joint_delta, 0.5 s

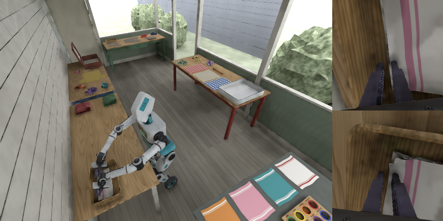R joints 91 -13 -112 28 -88 61 -34, 703 19 33, 44 -1 -90, -88 19 -43, 16. L joints 90 19 -102 39 98 -56 -82, 744 206 33, 42 -13 -90, -88 19 -43, 16. Torso joints 285. Base. Camera 531 1113 1506, -41 -66 -64, -83 56 -5

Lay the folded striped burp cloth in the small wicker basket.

R515487517458513520463509 L516479517458504469477509 B500500500
